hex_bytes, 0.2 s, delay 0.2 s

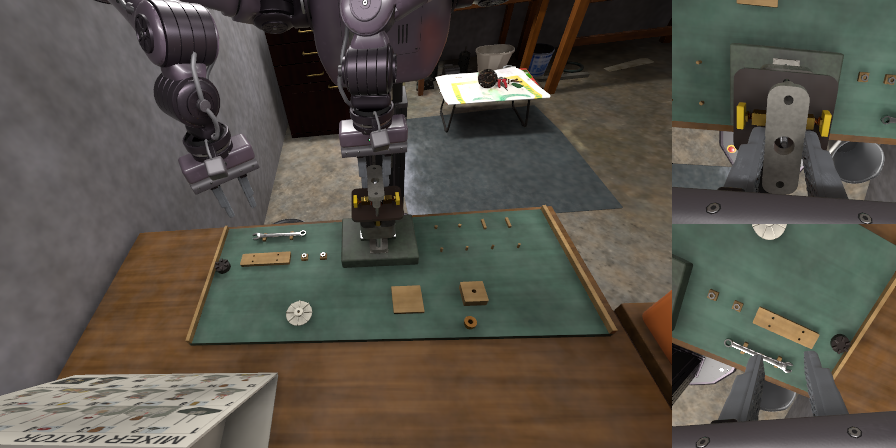R -229 395 427, 0 100 0, -88 0 -48, 32. L 24 411 480, 0 100 0, -100 0 3, 29. Base. Camera 623, -9 74 67, 99 13 0

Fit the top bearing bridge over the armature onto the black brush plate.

800800800800800800B5A800800800800800800C9A800800800
